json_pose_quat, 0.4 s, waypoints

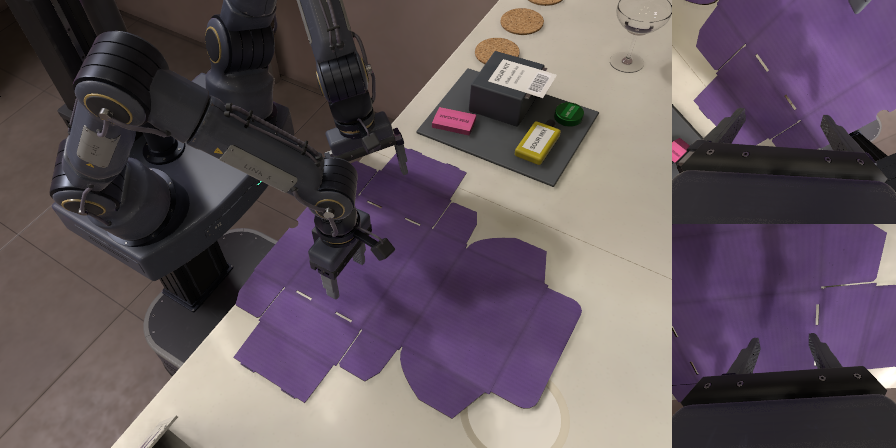R 477 -70 40, 0 -1 -100, 0 -100 1, 70. L 411 122 61, 20 -1 -98, -65 -75 -13, 110. Base. Camera 862 -508 940, -40 46 -79, 82 56 -10
{"right": {"position": [0.477, -0.070, 0.040], "rotation": [0.003, 1.000, 0.001, 0.002], "gripper": 0.070}, "left": {"position": [0.411, 0.122, 0.061], "rotation": [0.031, -0.930, 0.354, -0.096], "gripper": 0.110}, "base": [0.000, 0.000, 0.000]}

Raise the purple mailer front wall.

{"right": {"position": [0.476, -0.064, 0.013], "rotation": [0.001, 1.000, 0.001, 0.001]}, "left": {"position": [0.387, 0.104, 0.062], "rotation": [0.068, -0.764, 0.635, -0.088]}}
